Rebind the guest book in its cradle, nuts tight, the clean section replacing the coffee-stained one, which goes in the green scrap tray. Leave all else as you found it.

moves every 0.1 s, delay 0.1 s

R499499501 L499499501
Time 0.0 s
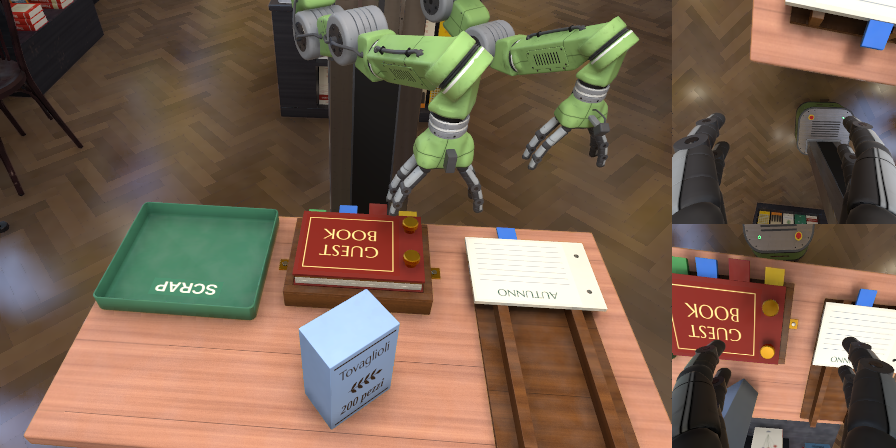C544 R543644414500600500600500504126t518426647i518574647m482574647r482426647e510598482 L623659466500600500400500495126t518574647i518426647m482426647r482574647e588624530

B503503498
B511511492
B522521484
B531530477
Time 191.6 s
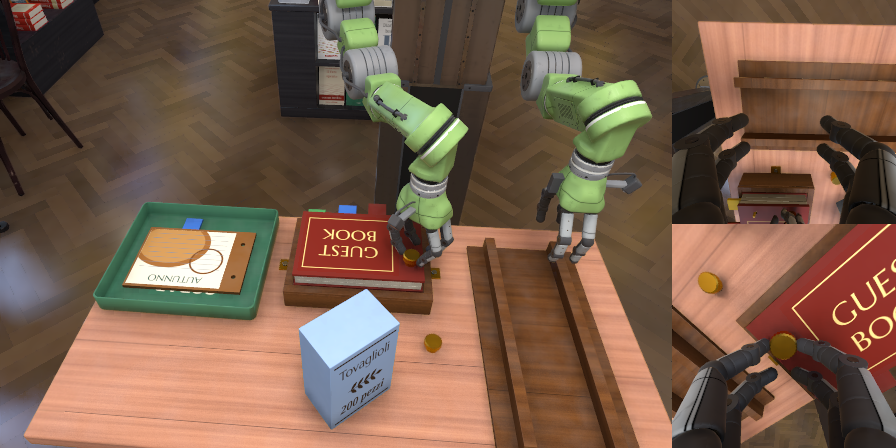C544 R537669408500600500428500569026t519479647i518521646m482515645r482484645e517617481 L598657405499600500491500400079t518548646i518452646m482452647r482548646e606618478

R501500500500513500500
R503501497500535500500
R503500494500550500500
R502500493500556500500
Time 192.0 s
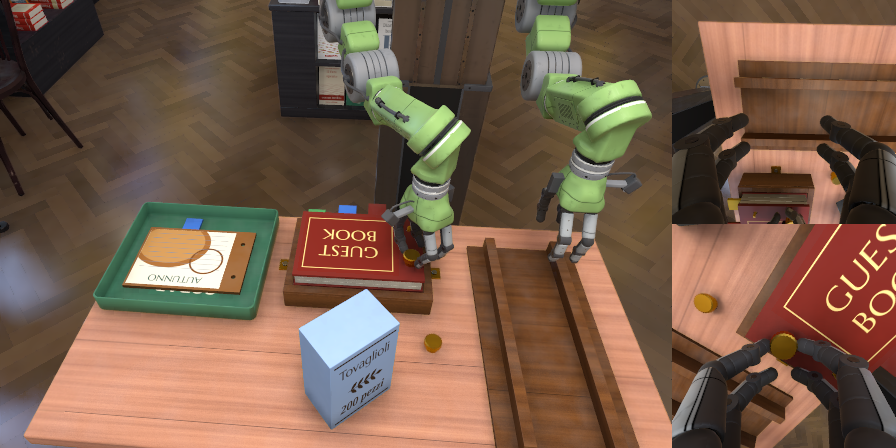C544 R538669406500600500456500590026t519479646i518521646m482516645r482484645e517618480 L599657405499600500491500400079t518548646i518452646m482452647r482548646e606618478

R500500493500556500500
R498500493500556500500
R497500494500556500500
R495500494500556500500
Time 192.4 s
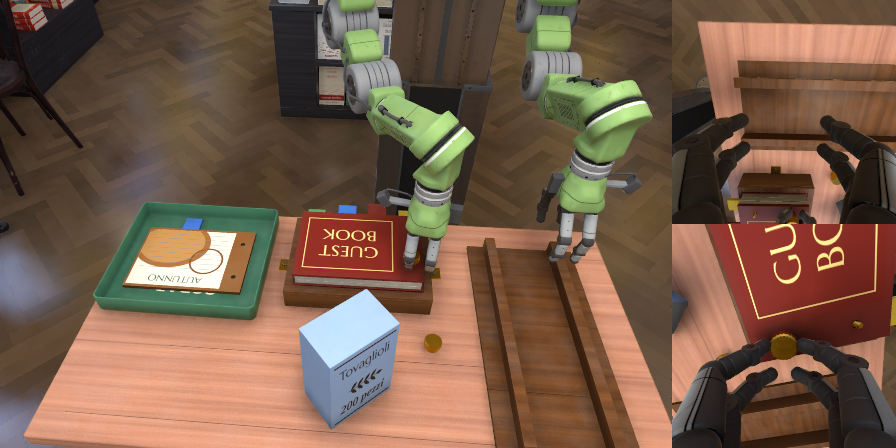C544 R538669403500600500538500592026t519479646i518521646m482516645r482484645e518622476 L599657405499600500491500400079t518548646i518452646m482452647r482548646e606618478

R494500495500556499500
R493500497499556500500
R492500499500556500500
R491500500500556500500
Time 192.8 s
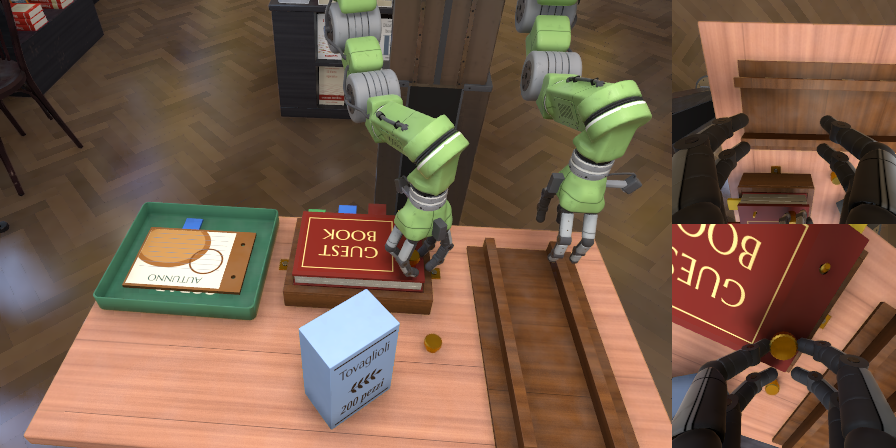C544 R536669400500600500595500532026t519479646i518521646m482516645r482484645e518625473 L598657405499600500491500400079t518548646i518452646m482452647r482548646e606618478

R491500502500556500500
R492500503500555500500
R492500505500556500500
R493500507500556500500
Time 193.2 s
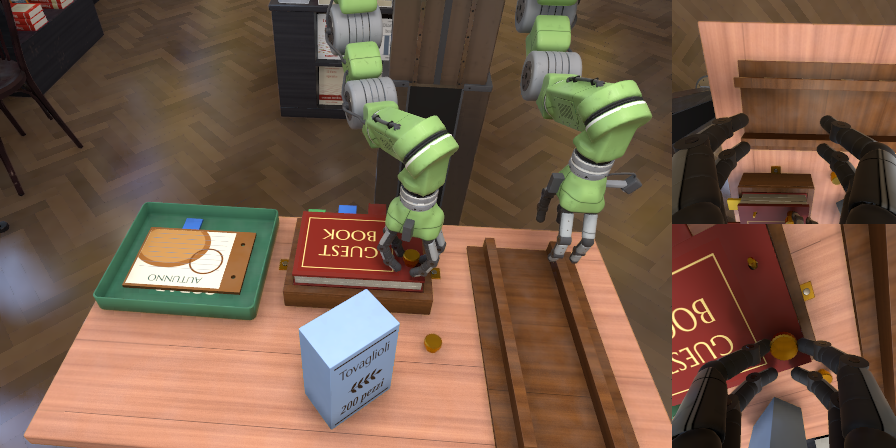C544 R532669401500600500587500450026t519480646i518521646m482516645r482484645e517629473 L598657405499600500491500400079t518548646i518452646m482452647r482548646e606618478

R495500507500555500500
R496500508500555500500
R497500509500556500500
R499500510500556500500
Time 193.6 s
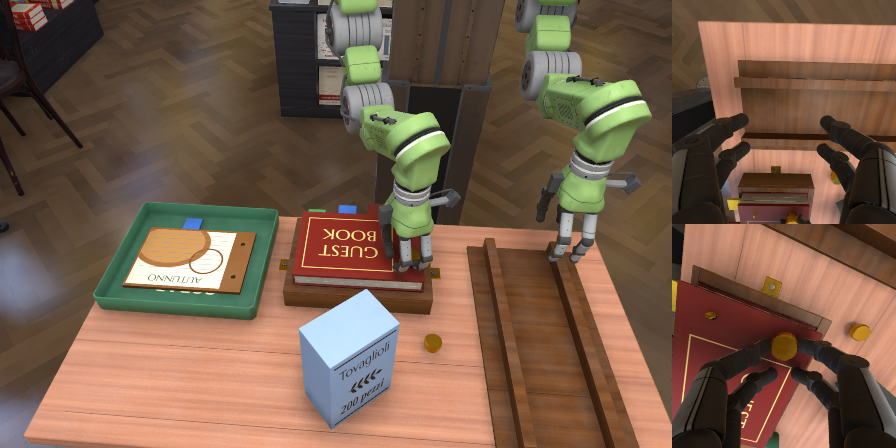C544 R530669404500600500520500402026t519480646i518522646m482516645r482484645e516633474 L598657405499600500491500400079t518548646i518452646m482452647r482548646e606618478

R500500508500543500500t500502499i500497499
R500500504500520500500t499500500i500499500
R500500501500505500500t500499500i500501500m500501500r500499500
R499499501t500498500i500501500m500502500r500498500
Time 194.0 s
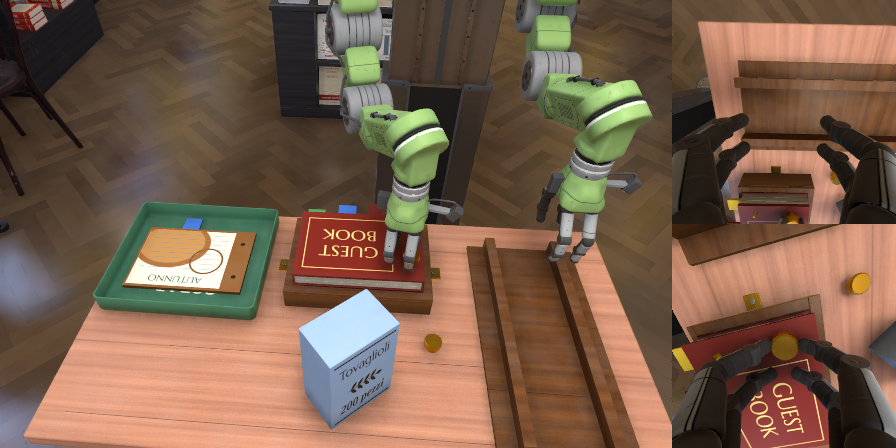C544 R530669406500600500470500405027t518479646i518523646m482516645r482484645e516635476 L599657405499600500491500400079t518548646i518452646m482452647r482548646e606618478

Rt500497500i500502500m500503500r500497500
Rt500497500i500503500m500504500r500496500
Rt500495500i500506500m500509501r500492501
Rt500496500i500504500m500509501r500491501
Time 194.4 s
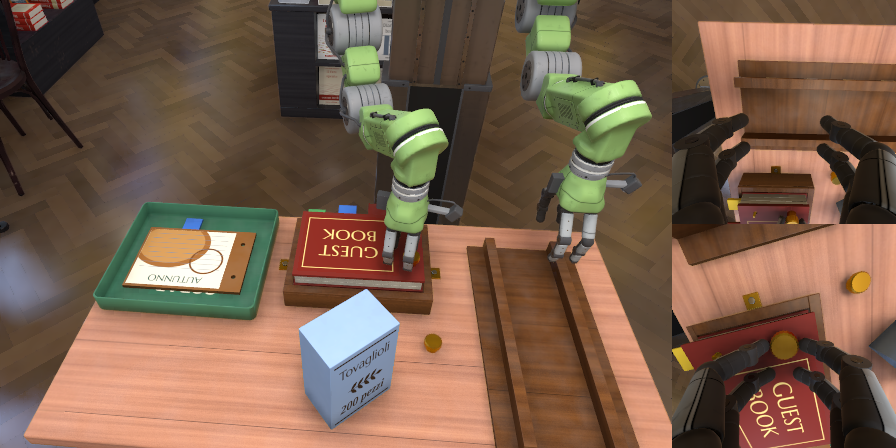C544 R530669406500600500470500405033t518476646i518525646m482519645r482481645e516634477 L598657405499600500491500400079t518548646i518452646m482452647r482548646e606618478

Rt500497500r500493501
Rt500498500m500504501r500495501
R501498499500487500500
R504496496500464500500
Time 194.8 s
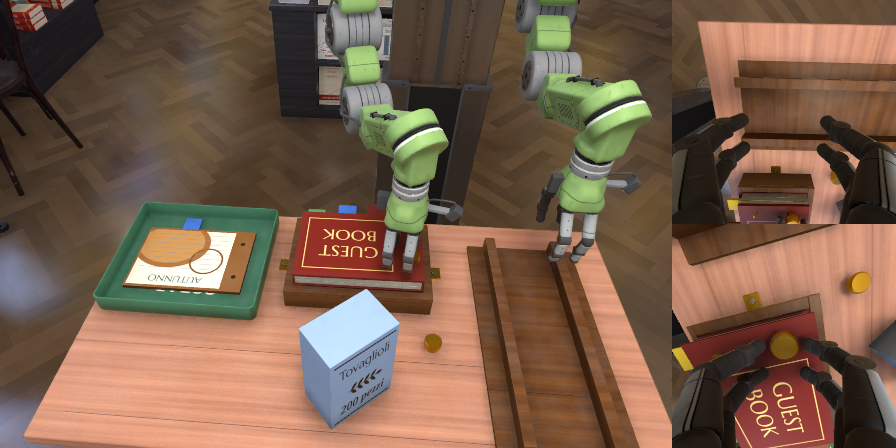C544 R530669406500600500473500404040t518472646i518528646m482527646r482473646e516634476 L598657405499600500491500400079t518548646i518452646m482452647r482548646e606618478

R506496495500448500500m500501500
R507496497500443500500
R506497498500443500500
R504498498499443500500
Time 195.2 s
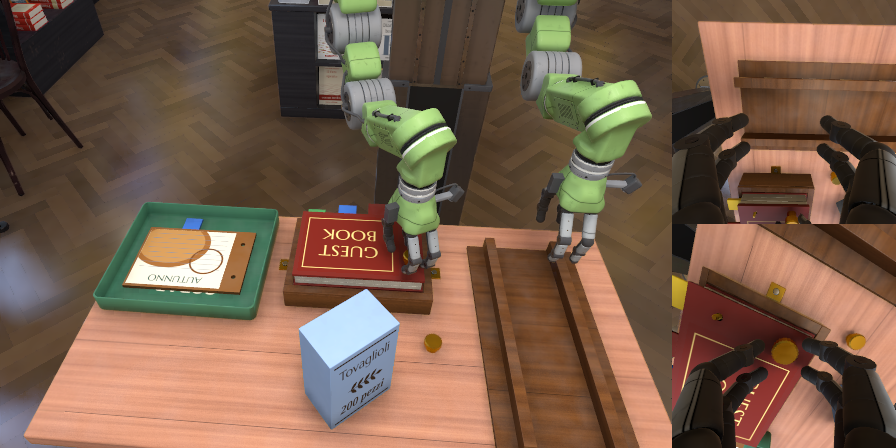C544 R533667404500600500548500412041t518472646i518528646m482528646r482472646e517631475 L598657405499600500491500400079t518548646i518452646m482452647r482548646e606618478

R502499499499443500500
R502499500500443500500
R503499500500443500500
R503500501500443500500
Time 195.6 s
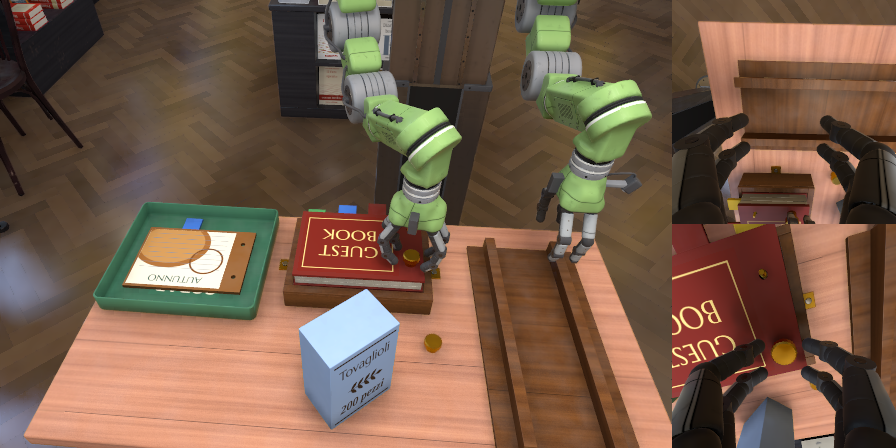C544 R534667403500600500598500480041t518472646i518528646m482528646r482472646e517627475 L598657405499600500491500400079t518548646i518452646m482452647r482548646e606618478

R503499502499443500500
R503499503499443500500
R503499503500443500500
R502500503500443500500
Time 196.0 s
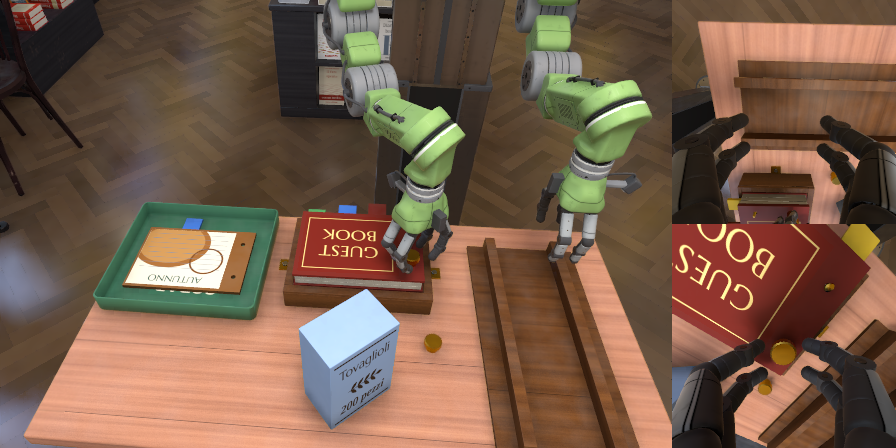C544 R535667403500600500579500562041t518472646i518528646m482528646r482472646e517624476 L598657405499600500491500400079t518548646i518452646m482452647r482548646e606618478

R501499504499442500500
R501499505499442500500
R500499504500443500500
R499500504500443501500
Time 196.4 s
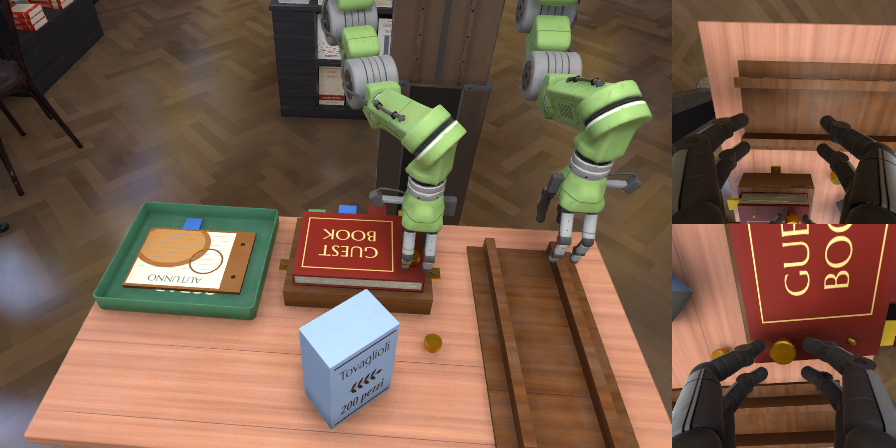C544 R536667405500600500503500600041t518472646i518528646m482528646r482472646e517620478 L598657405499600500491500400079t518548646i518452646m482452647r482548646e606618478

R499500504500443500500
R498499504499443500500
R497500504499443500500
R497500505500443500500
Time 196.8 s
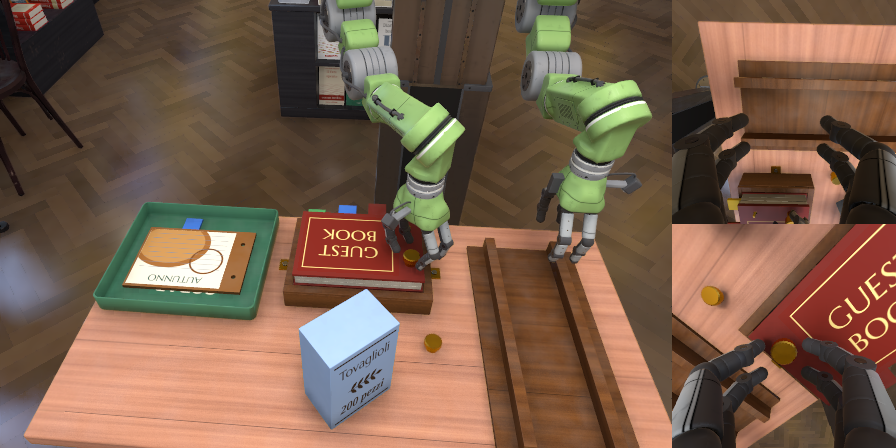C544 R535667406500600500425500567041t518472646i518528646m482528646r482472646e517616480 L598657405499600500491500400079t518548646i518452646m482452647r482548646e606618478

R496501505500443500500e498497504
R495502505500443500500e498501505
R494502505500443500500e498502504
R492502503500442500500e497500504
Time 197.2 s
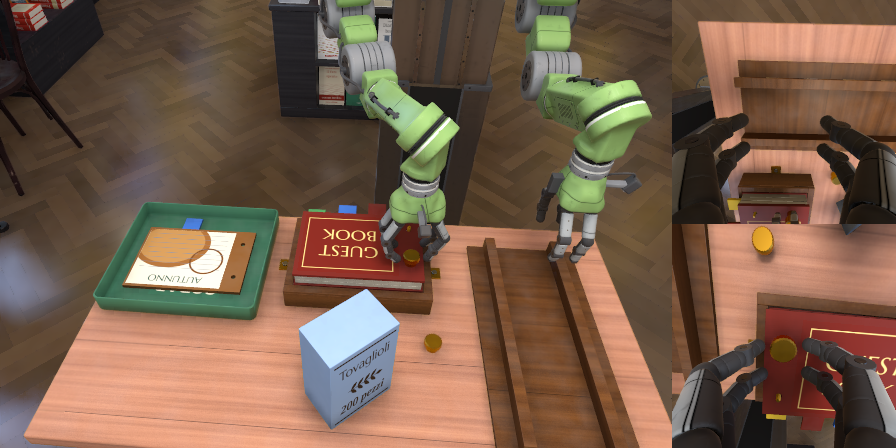C544 R534668408500600500401500486041t518472646i518528646m482528646r482472646e516615482 L598657405499600500491500400079t518548646i518452646m482452647r482548646e606618478

R493501502500455500500
R496500501500479500500
hold
hold
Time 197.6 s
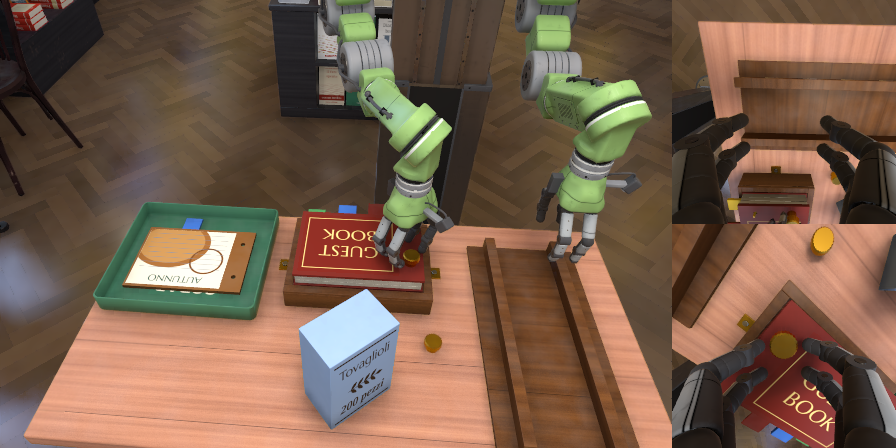C544 R531669408500600500421500439041t518472646i518528646m482528646r482472646e515614483 L598657405499600500491500400079t518548646i518452646m482452647r482548646e606618478

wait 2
Rt500502500i500498500m500498500r500502500
Rt500508500i500492500m500492500r500508500
Rt500511500i500489500m500489500r500512500
R500499501t500511500i500489500m500489500r500512500
Rt500501500i500499500m500499500r500501500
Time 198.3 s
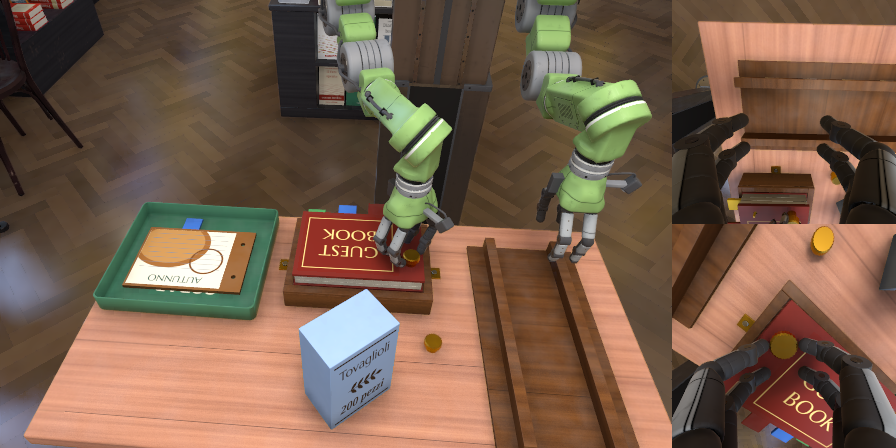C544 R531669408500600500421500439029t518478646i518523646m482522646r482478646e515614483 L598657405499600500491500400079t518548646i518452646m482452647r482548646e606618478

Rt500503498i500495497m500497498r500502498
Ri500494497
Rt500507498i500491497m500494498r500506498
Ri500491498
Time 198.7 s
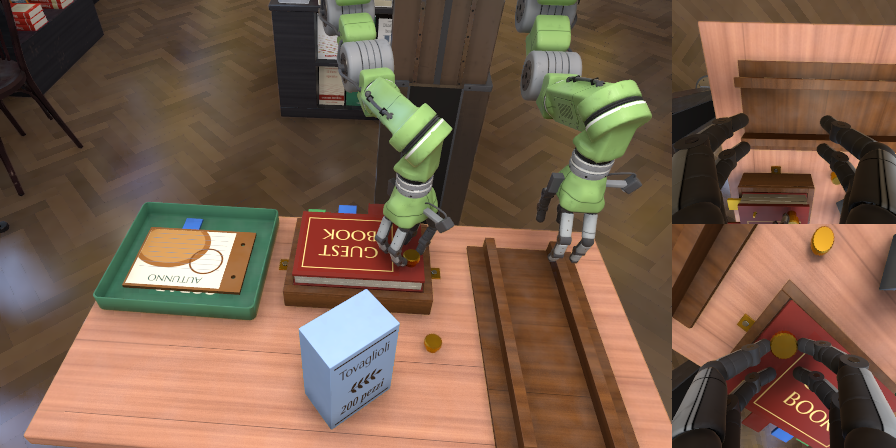C544 R531669408500600500421500439027t518479646i518522646m482517645r482483645e515614483 L598657405499600500491500400079t518548646i518452646m482452647r482548646e606618478

R500500501
R500500502499504500500
R503500503499523500500
R506500504500543500500
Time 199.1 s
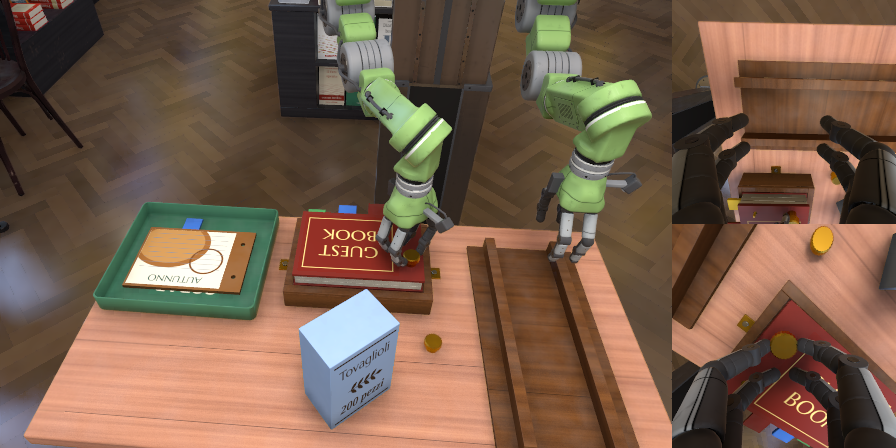C544 R532669408500600500419500441026t518479647i518521646m482513644r482488644e515614483 L598657405499600500491500400079t518548646i518452646m482452647r482548646e606618478

R507500503500552500500
R508500502500555500500
R508500500500555500500
R507500498500554499500
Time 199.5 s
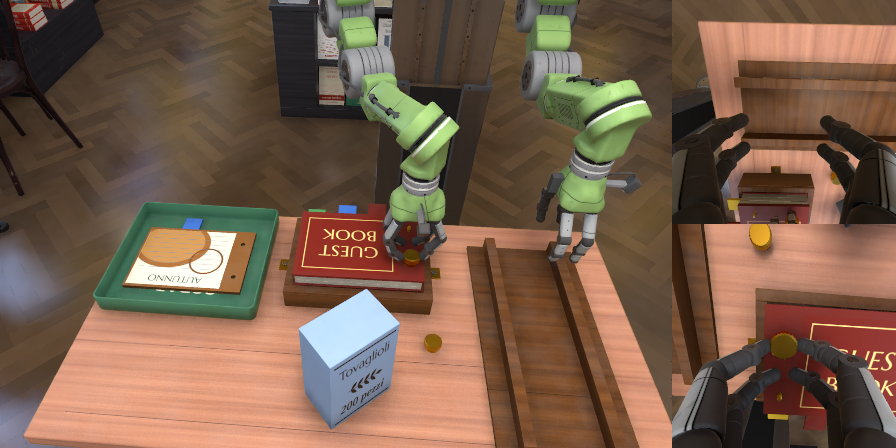C544 R535669409500600500400500510026t518480647i518521646m482513644r482488644e516618483 L599657405499600500491500400079t518548646i518452646m482452647r482548646e606618478

R506500497500554499500
R506500496501555500500
R505500494501555500500
R503500493500555500500
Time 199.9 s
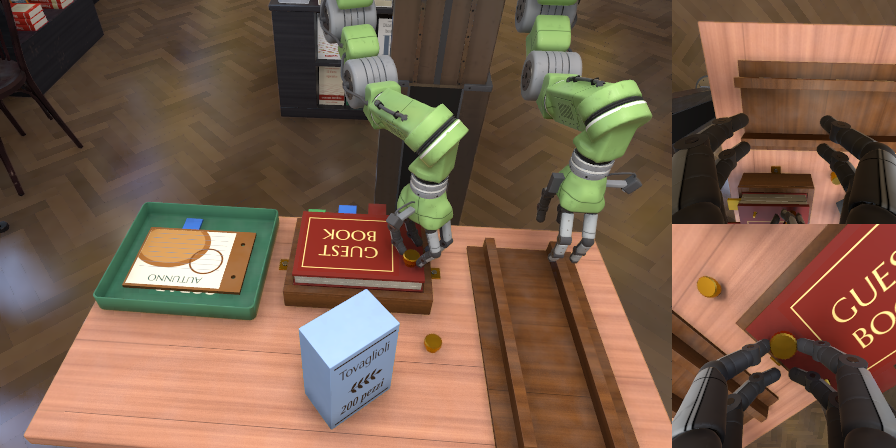C544 R538669407500600500440500580026t518479647i518521646m482513644r482488644e517622480 L599657405499600500491500400079t518548646i518452646m482452647r482548646e606618478

R501500493500555500500
R499500493500554500500
R497500494500554500500
R497500494500555499500
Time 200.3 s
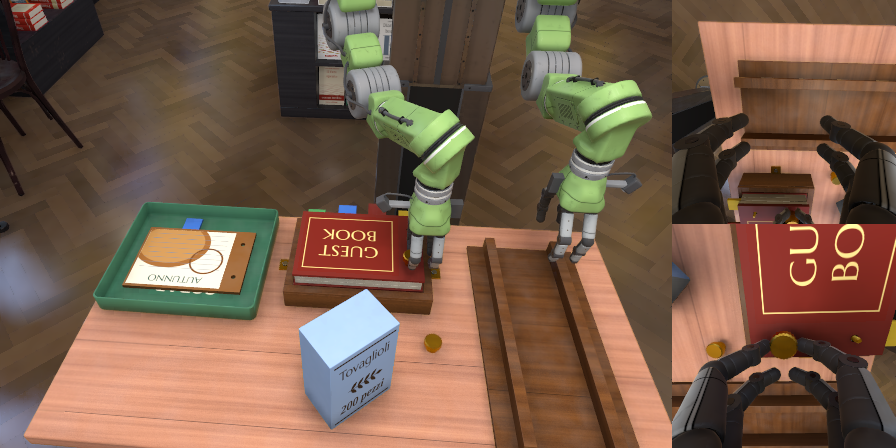C544 R539669404500600500518500598026t518479647i518521646m482513644r482488644e518625476 L599657405499600500491500400079t518548646i518452646m482452647r482548646e606618478

R495499494500555500500
R493499496500555500500
R492499497500555500500
R492499499500555500500
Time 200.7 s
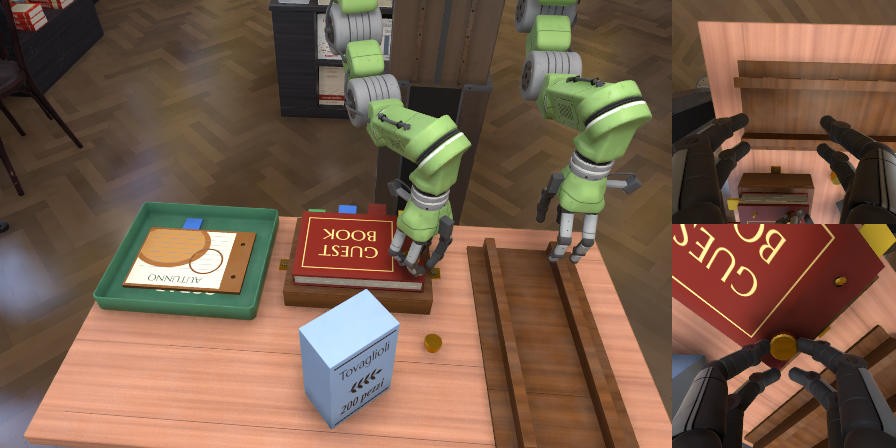C544 R537669401500600500585500553026t518479647i518521646m482513644r482488644e518628472 L599657405499600500491500400079t518548646i518452646m482452647r482548646e606618478

R492499500500555500500e498503498
R492499501500554500500e497500500
R492499502499554500500e497500502
R492499503499555500500e497499505 Le500501499
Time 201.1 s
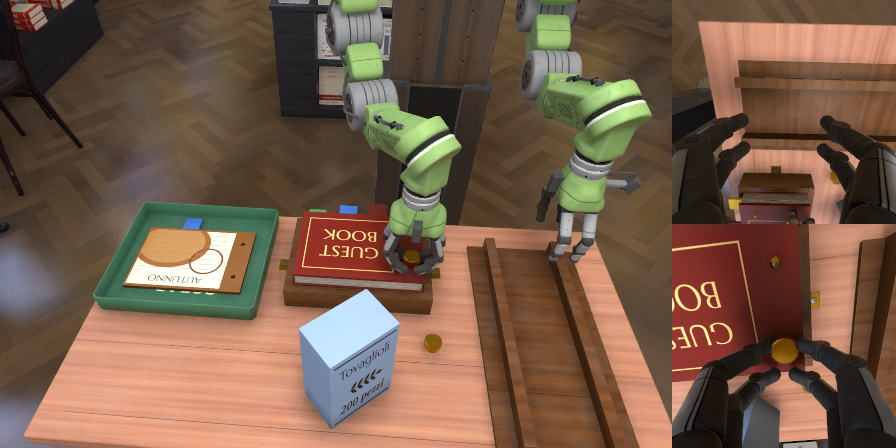C544 R533669401500600501596500473024t518481646i518521646m482513644r482488644e517630472 L599657405499600500491500400079t518548646i518452646m482452647r482548646e606618478

R492499504500555500500
R493500506500551500500
R495499504500531500500
R496499502500511500500
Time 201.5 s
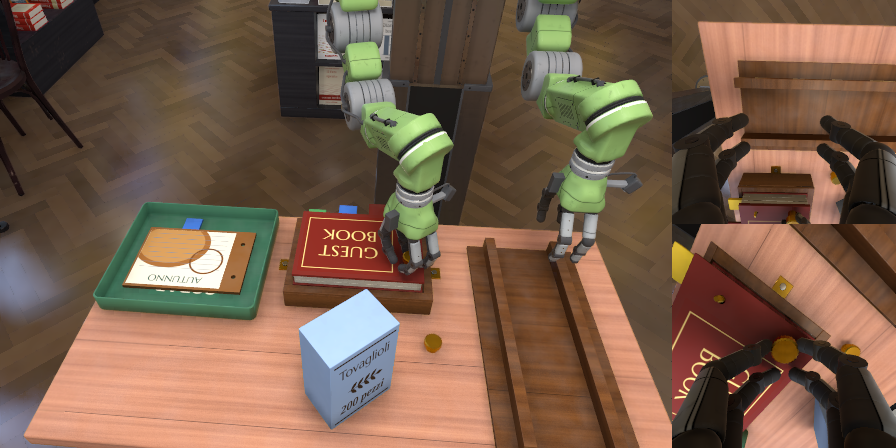C544 R531669403501600500547500412025t518481646i518522647m482513644r482488644e516631474 L599657405499600500491500400079t518548646i518452646m482452647r482548646e606618478

hold
hold
R498500501t500508498i499486496m500496499r500504499
R498500501500502501500t500519492i499470487m500481491r500519491
